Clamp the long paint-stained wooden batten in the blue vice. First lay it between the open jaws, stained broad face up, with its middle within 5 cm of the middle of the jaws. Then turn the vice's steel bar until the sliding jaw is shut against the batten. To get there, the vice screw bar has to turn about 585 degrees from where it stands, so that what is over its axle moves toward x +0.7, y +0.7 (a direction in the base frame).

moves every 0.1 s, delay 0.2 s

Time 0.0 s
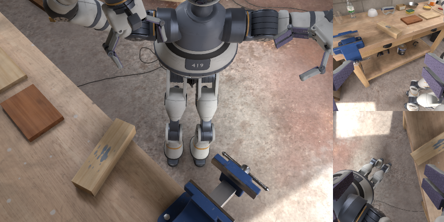C555 R484630388525597492413518454120e428619423 L579639388416549475471498596120e655655445

hold
R500502500500501500500 L500501499
R499505499499503500500 L499503496500499501500
R497509497497506501500 L499506492499497502500
R495514496496509502500 L499509487498495502500
R494520496495512503500 L499512483498493503500
R493523495494515503500 L498515480497492504500
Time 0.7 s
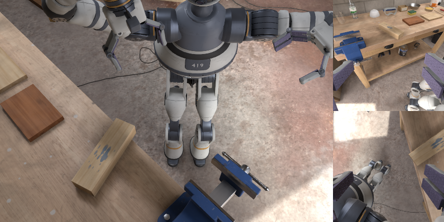C555 R483634387523596486409516461120e426621424 L579641384416546472467499594120e655656445

R492525494494516503500 L498516479497492504500
R492525494494516503500 L498516478497492504500
R492526494493516503500 L498516477497492504500
R492525495493517503500 L498516477497491504500
R492525495493517503500 L498516478497491504500
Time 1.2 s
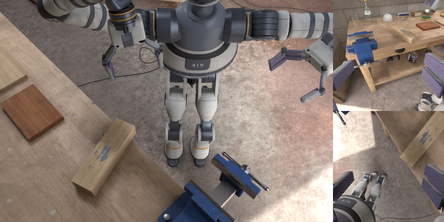C555 R479648384511595471401507487120e420624428 L578649373418539458455500589120e656660447

R492525494494516503500 L499516478497491504500
R492525494494516503500e497507497 L499516478497491504500
R492525495494516503500e498509492 L499516477497491504500
R492526495493516503500e500508491 L498516477497491504500
R492524494493516503500e501503494 L498515478497491504500
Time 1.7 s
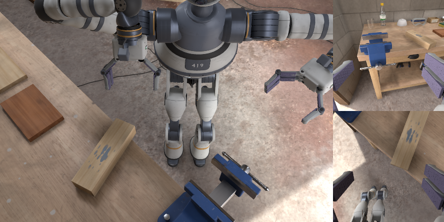C555 R475661381495591459401502517120e418628428 L577658361423531444441501581120e656662447

R493525495494515503500e503501493 L499516480498492504500
R494521496495514503500e505500491 L499514482498493504500
R495516497496510502500e505500493 L499510486498494503500
R496511498498507502500 L499507491498496502500
R498505499499503501500 L500503495
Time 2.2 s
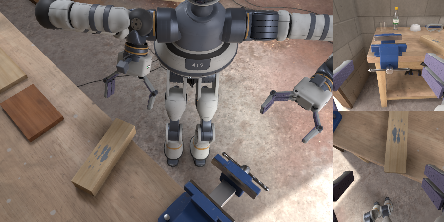C555 R472673378479586453409500541120e419629424 L576665351429524433431500573120e656661444

hold
R500501500500500500500
R500500500
hold
R499503499
R497507498
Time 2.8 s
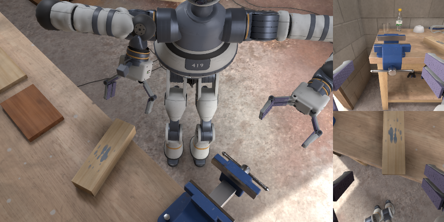C555 R471674378477585453410500544120e420629424 L576666350430522432430500572120e656661443

R494516497
R491524495500501500500
R489529493
R488531493
R490529493
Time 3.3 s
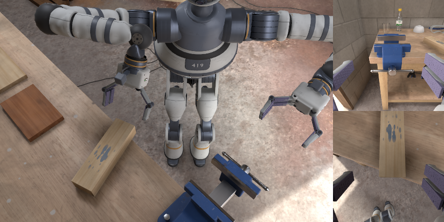C555 R467684376476585453411500545120e417634423 L576666350430522432430500572120e656661443

R492526492
R494523491
R495521492e497514495
R496516493
R497511495
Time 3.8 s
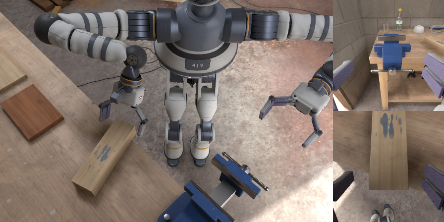C555 R463698371476585453411500545120e414641422 L576666350430522432430500572120e656661443

R498506497
hold
hold
R501500500500500500460
R501500500500500500460
R500500500500500500460
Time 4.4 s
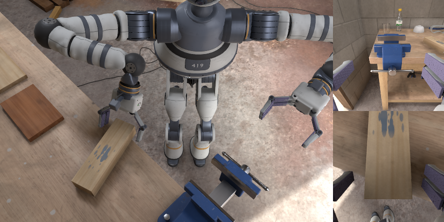C555 R462701370476585453411500545120e414643421 L576666350430522432430500572120e656661443

hold
hold
R500500500500500500460
R500500500500500500460
R500500500500500500460
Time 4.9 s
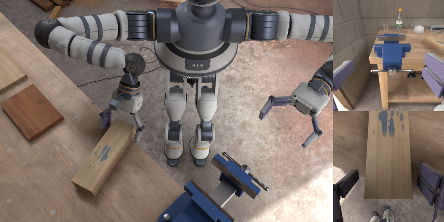C555 R463701370476585453411500545082e414643421 L576666350430522432430500572120e656661443

R500500500500500500460
R500500500500500500460
R500500500500500500490
R500497500500500500490
R500492500500500500490
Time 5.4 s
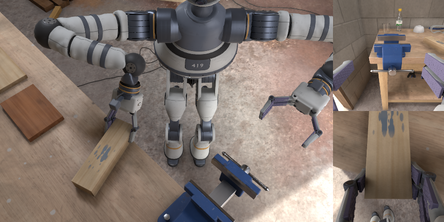C555 R463701370476585453411500545070e414643421 L576666350430522432430500572120e656661443

R500482499
R500472499
R500461500498500501500
R500453500
R500448500e504483507
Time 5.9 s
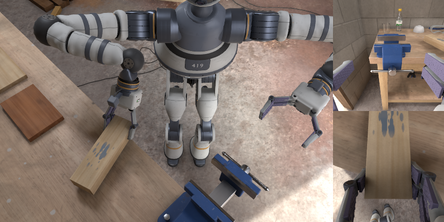C555 R463692370477586454411500545070e414639424 L576666350430522432430500572120e656662443

R500447500
R501448499498499501500
R502451499498497501500
R505460499498494501500
R507471498498491501500
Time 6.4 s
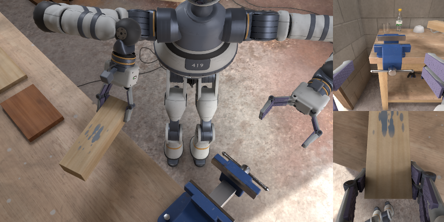C555 R463666370478586454410500544070e417629427 L576666350430522432430500572120e656661443

R510481497498487501500
R512487497498483501500
R512491497498482501500e497506498
R512492497498482500500e497506499
R513493496499483500500
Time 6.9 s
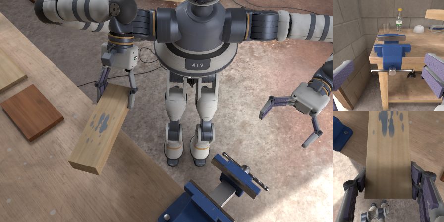C555 R468654369489585449402500521070e418628428 L576666350430522432430500572120e656661443

R513493497499482500500
R513492498498482500500
R513492497498483500500
R513492497499482500500
R513492497499482500500
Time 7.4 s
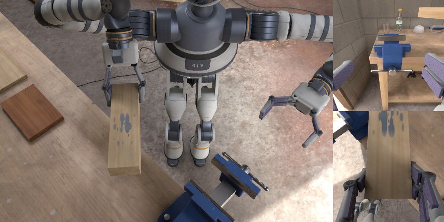C555 R474651367507585448401500487070e417630427 L576666350430522432430500572120e656661443

R513492498498483500500
R513492498498483500500
R513492498498482499500
R513492497498482499500
R512493498499484499500
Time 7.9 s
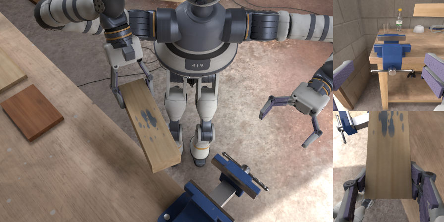C555 R481647366523585454411500455070e418630425 L576666350430522432430500572120e656661443

R511494498499486500500e503504491
R508495499498489500500e502504493
R505496499499492499500e501502496
R503497500499496499500
hold
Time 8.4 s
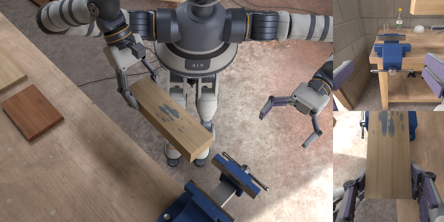C555 R487644365535585461426500432070e420631421 L576666350430522432430500572120e656661443

hold
hold
R500499499 L500499500500500500460
R503502497498500498500 L499502499500500500460
R507506493 L498505496500500500460
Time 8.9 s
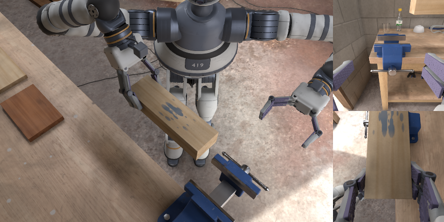C555 R487644365536585462428500431070e420631421 L576666350430522432430500572120e656661443

R513513486 L496510492
R519520479 L495515488
R524526474 L494520485500500500460
R528529471 L493521484500500500460
R529530469 L492522483500500500460
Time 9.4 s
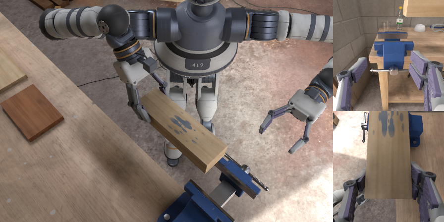C555 R495653356537585462428500431070e424632415 L573672345430522432431500572066e654659438

R529531469 L493521483500500500460
R527532471 L493519484500500500468
R525533474e519513478 L492516485
R521531478e515516481 L491511486
R517529482498500498500 L491507488
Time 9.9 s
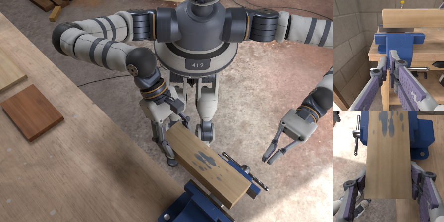C555 R510670341537585462428500431070e436635402 L569682336429522433431500572000e651659428

R514522486 L491501490
R511520490 L492501491
R508515492 L493500491
R505511495 L494500493
R503507497 L494499495
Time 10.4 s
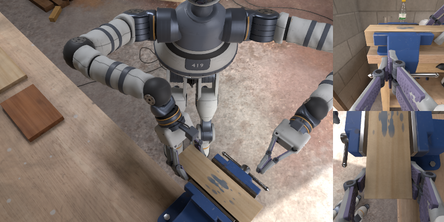C555 R517683333537584461428500431070e441641396 L564684331430523433431500572000e647657420

R502504498 L497501497
hold
hold
L500499500
hold
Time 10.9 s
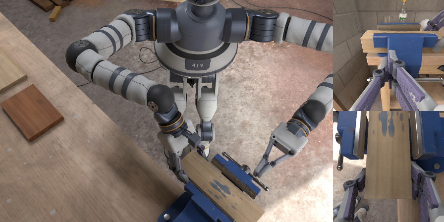C555 R518685332537584461428500431070e442642395 L563684329430522433431500572000e646655418

R500499500500500500526
hold
hold
R500500500
hold
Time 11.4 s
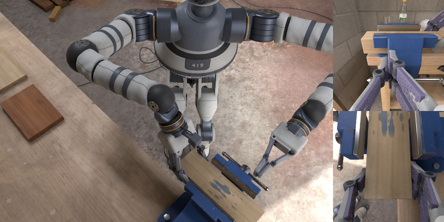C555 R518685332537584461428500431083e443642395 L563684329430522433431500572000e646655418

hold
R500500500500500500524 L500501500
R498496502 L501504497
R496492504 L505508494
R493485507 L509515491
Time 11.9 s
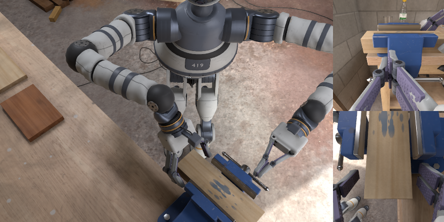C555 R517685333537584461428500431120e442642395 L563685329430523433431500572000e646656418

R491478511 L511522491
R486472516 L507531495
R481471520e483492515 L502540499
R477471523 L496545506
R475470525 L487541514
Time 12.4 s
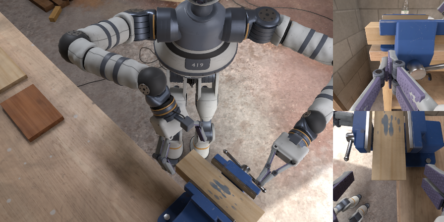C555 R511673340538584460427500431120e436637401 L565696326429521433431500572000e646674418

R476472526 L478524522
R479477523 L474515526
R484484517 L474504527
R490489511 L471494529
R494494507 L470481530
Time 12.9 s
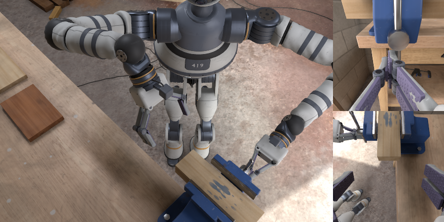C555 R500661351538584460427500431120e426634411 L557707335431521431429499570000e644668414

R496497505 L471468527
L482458514
L494457501499502499500e496462505
L506459490e499466510
L514461482e501476512
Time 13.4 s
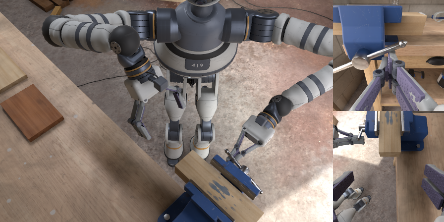C555 R499659353537584461428500431120e425633412 L548694344430524433430499572000e641650413

L521473475e504492510
L526483469e507508507
R500501499 L528499468
L529510468
L526527474
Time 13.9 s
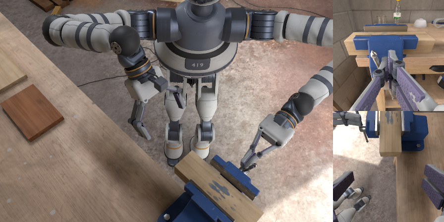C555 R498659353537584461428500431120e425633413 L557682332429523434432500573000e643649416

L523536479
L515543489
L505544499
L493542510
L483535518
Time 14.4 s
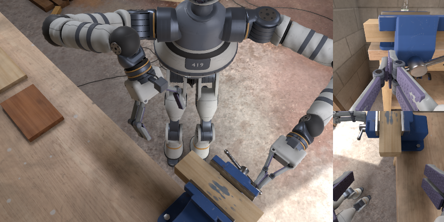C555 R499659353537584461428500431120e425633412 L564698325429522433431500573000e645674417

L475522525
L471510529
L471496529e495474488
L469485531e494474490
L471473529e494467492
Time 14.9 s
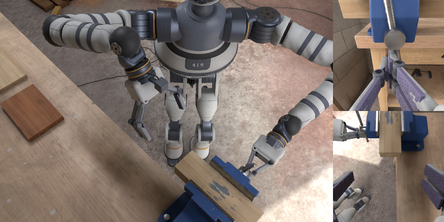C555 R499659352537584461428500431120e425633412 L554707335431521430429500570000e643668413

L477458519e493456495
L490458506e492456499
L502458494e495459506
L507465490e499472509
L508476489e498482506
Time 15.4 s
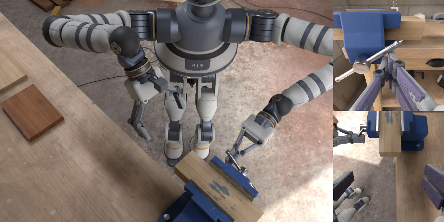C555 R499659353537584461428500431120e425633412 L547691342430523433431500572000e640649412

L507487491e500491504
L506493493e499494502
L504495496e499497501
L502496497e501500501
Le500500500
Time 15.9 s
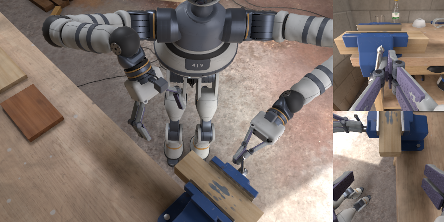C555 R498659353537584461428500431120e425633412 L550684339429523433431500573000e640643414

hold
hold
L501501501
L501502503
L501502503e495490499
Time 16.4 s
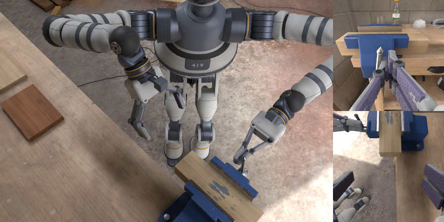C555 R498659353537584461428500431120e425633412 L550683339429523433431500572000e640644414

Le491480498
Re501498501 Le486476497
Re500502498 Le482474496
Le478472495
Le475470496
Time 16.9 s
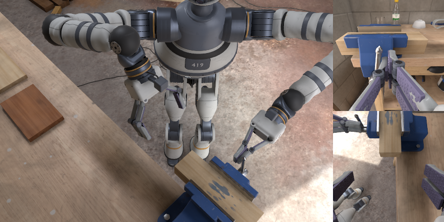C555 R499659353537584461428500431120e425634412 L550684340430523433431500572000e635635413

Le470469495
Le464469494
Le459469494
Le455472494
Le449476493
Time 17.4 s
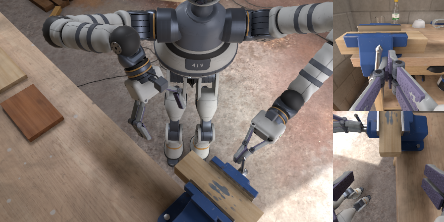C555 R499659353537584461428500431120e425634412 L550684340429523433431500573000e620619411

Le446481493
Le444486494
Le442492494
Le442498494
Le441504494
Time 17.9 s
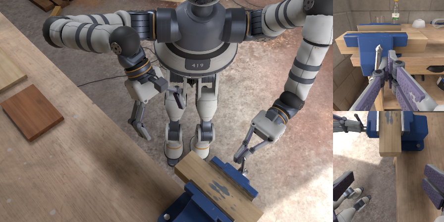C555 R499659353537584461428500431120e425634412 L550684340429523433431500573000e592610408

Le442510494
L501503502500499500540e450514495
L505504510499499500540e470511497
L511503518499499500540e492504499
L519497523499500501540e507496502
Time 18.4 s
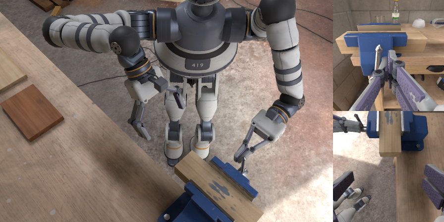C555 R498659353537584461428500431120e425634412 L551684341430523433431500572000e567614406

L524492525500500501540
L526489526500500500540
L524485522500500500540
L517489516500500500540
L510494509500500500540
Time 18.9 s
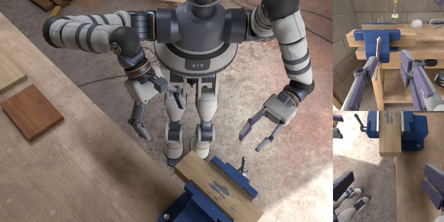C555 R499659353537584461428500431120e425634412 L563679354430523432430500572057e572609410

L505498504500500500540
hold
hold
hold
hold
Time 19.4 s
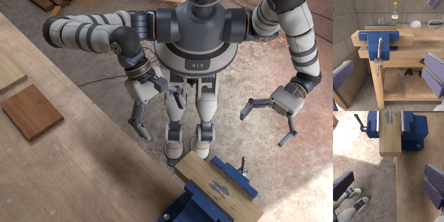C555 R499659353537584461428500431120e425634412 L566678357430523432430500572120e574607412

hold
hold
hold
hold
hold
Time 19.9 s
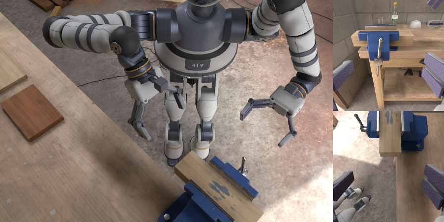C555 R499659353537584461428500431120e425634412 L566678357430523432430500572120e575607412

hold
hold
hold
hold
hold
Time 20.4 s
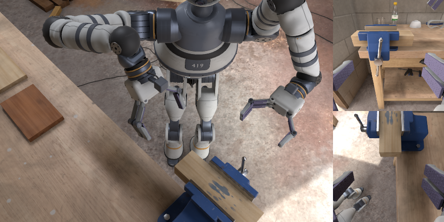C555 R499659353537584461428500431120e425634412 L566678357430523432430500572120e574607412

done
